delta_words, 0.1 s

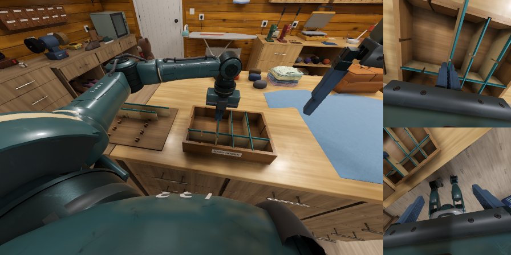R 250 128 142, 0 100 0, 85 0 -52, 110. L 110 348 395, 1 100 4, 98 0 -18, 3. Base. Head 32 46. Camera 458, 0 72 70, 100 0 0

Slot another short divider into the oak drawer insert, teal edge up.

R right 0 L left 1 down 7 near 1 close 3 B500500500
